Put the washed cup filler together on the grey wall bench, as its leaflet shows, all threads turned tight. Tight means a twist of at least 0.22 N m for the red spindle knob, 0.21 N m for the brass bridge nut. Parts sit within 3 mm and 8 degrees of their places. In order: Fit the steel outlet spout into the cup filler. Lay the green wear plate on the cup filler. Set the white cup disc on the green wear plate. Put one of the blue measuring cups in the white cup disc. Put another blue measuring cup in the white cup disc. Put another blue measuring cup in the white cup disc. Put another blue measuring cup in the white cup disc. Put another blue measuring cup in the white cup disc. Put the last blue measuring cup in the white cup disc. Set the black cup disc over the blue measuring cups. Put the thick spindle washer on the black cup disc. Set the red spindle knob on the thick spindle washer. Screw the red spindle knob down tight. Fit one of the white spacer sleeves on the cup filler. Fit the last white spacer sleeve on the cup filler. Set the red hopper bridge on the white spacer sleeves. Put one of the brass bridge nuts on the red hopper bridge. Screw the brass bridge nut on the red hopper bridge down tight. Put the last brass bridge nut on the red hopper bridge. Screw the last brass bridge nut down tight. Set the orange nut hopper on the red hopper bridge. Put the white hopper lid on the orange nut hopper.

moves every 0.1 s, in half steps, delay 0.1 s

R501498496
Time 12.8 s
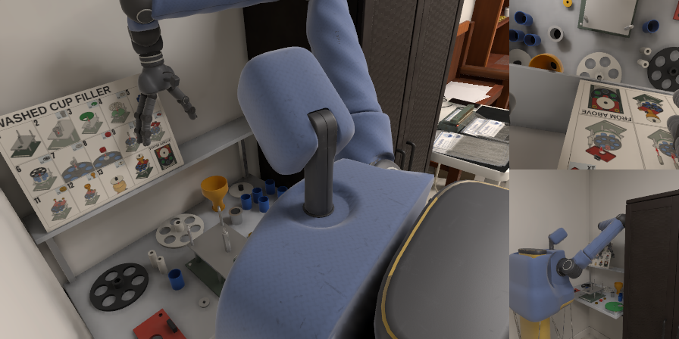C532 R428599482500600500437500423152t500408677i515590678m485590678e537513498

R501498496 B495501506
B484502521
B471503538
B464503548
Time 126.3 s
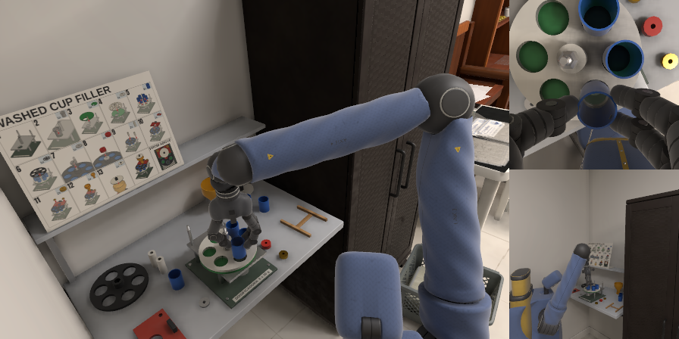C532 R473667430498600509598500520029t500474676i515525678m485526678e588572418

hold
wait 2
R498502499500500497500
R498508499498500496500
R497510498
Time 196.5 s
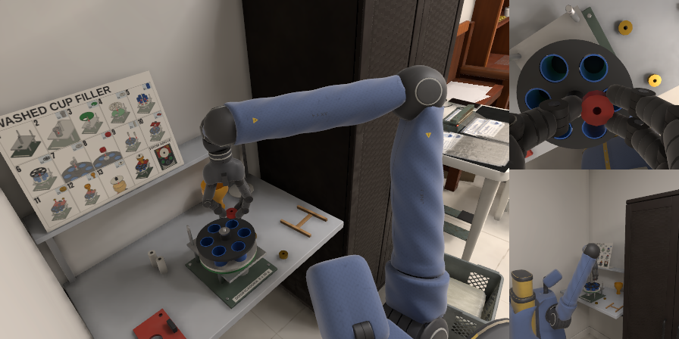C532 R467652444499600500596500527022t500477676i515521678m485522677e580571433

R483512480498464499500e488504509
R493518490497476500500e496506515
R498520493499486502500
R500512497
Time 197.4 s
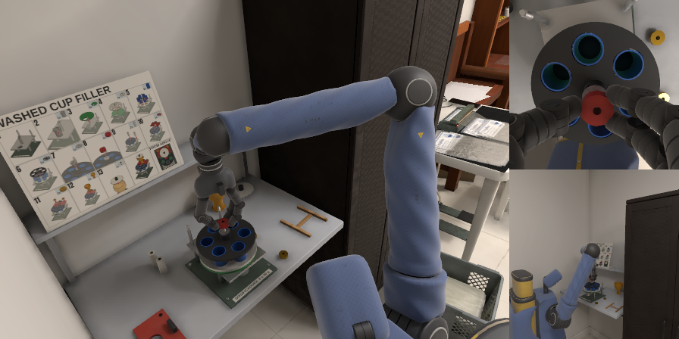C532 R463656440499600500586501551022t500477676i515521678m485522677e578572436

R499500494505500496500
R498502493504500498500
R500504497
R501506498
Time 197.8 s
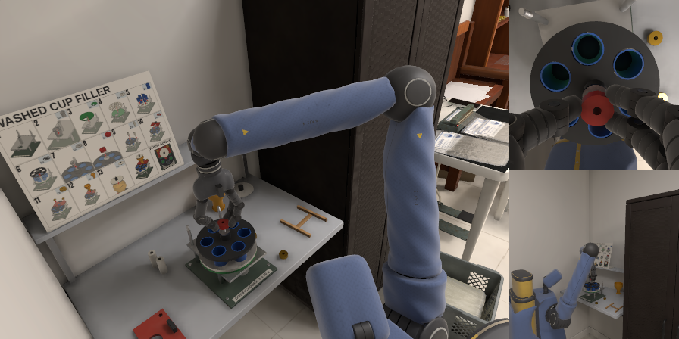C532 R463657440501600502586498551021t500477676i515521678m485522677e577571434

R500508497
R500508497
R500494497
hold
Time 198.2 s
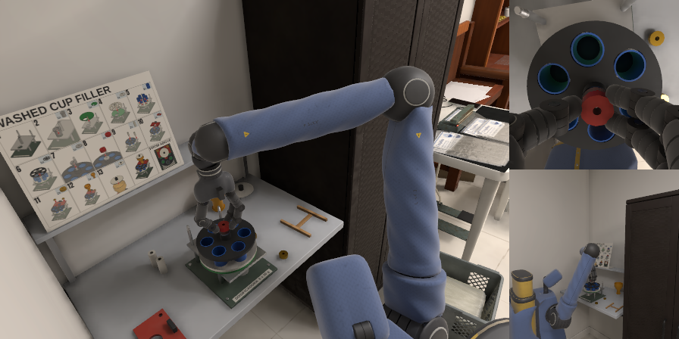C532 R463659440501600502586498551021t500477676i515520677m485522677e576572435

hold
hold
hold
hold
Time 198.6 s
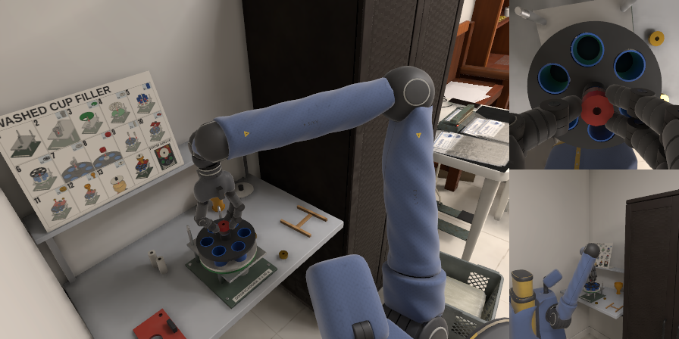C532 R463658440501600502586498551021t500477676i515520678m485522678e577571434

R498496499
R500492497
R500492497
hold
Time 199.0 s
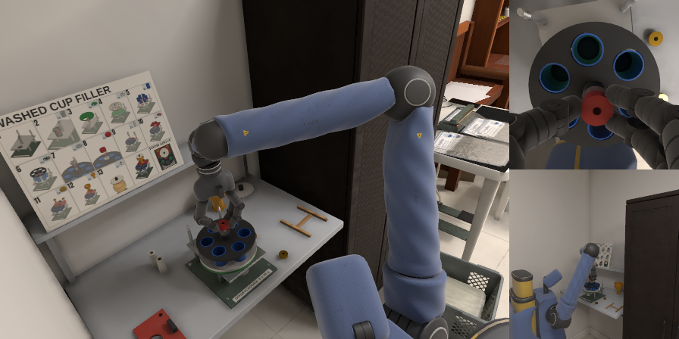C532 R463657440501600502586498551021t500477676i515520678m485522678e577571434

R500498497
hold
hold
R500498497501500498500
R498500499
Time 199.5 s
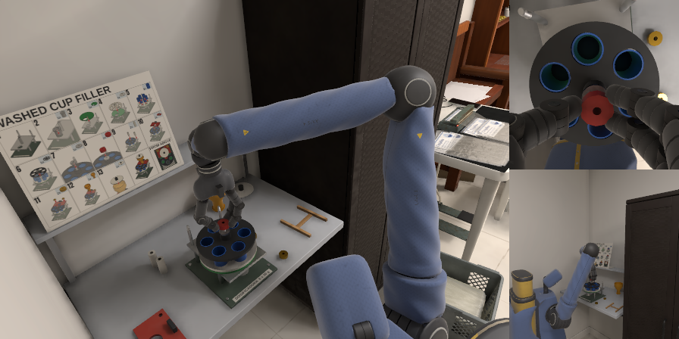C532 R463657440501600502586498551021t500477676i515520678m485522678e576571433

R497504498501500498500
R500508497
R500508497
R500508497
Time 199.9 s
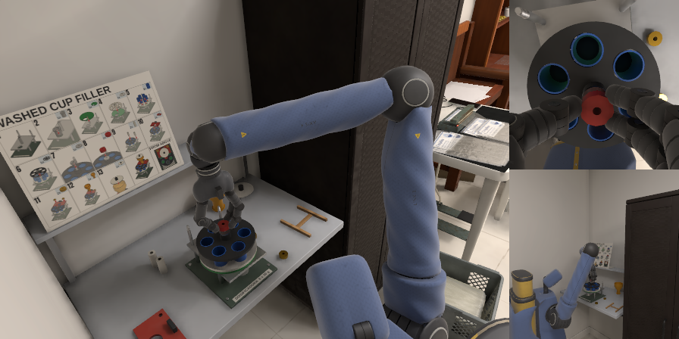C532 R463659440502600503586497551021t500477676i515520678m485522678e575571434

R500508497
R500498497
hold
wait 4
R500498497500504500500
